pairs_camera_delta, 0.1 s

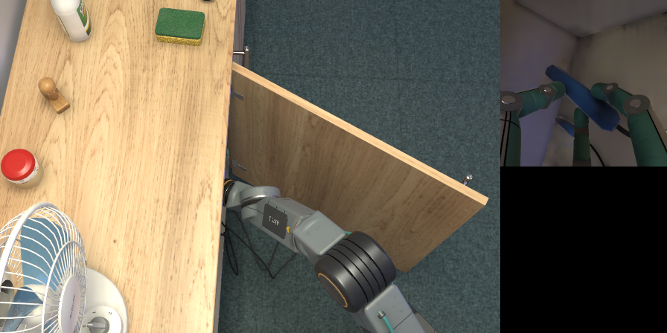R -177 12 1354, -79 -27 55, 35 53 77, 31, tips 0 -32 146, 18 8 150, -18 7 150. Camera 1779, 0 -37 -93

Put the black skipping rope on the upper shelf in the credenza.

position x=-58 y=-8 z=+26 rotation rx=+0.9 ry=-1.2 rz=+1.2 grip=-15 thumb thumb_x=+0 thumb_y=+0 thumb_z=+0 index index_x=-11 index_y=-3 index_z=-4 middle middle_x=+12 middle_y=-1 middle_z=-4
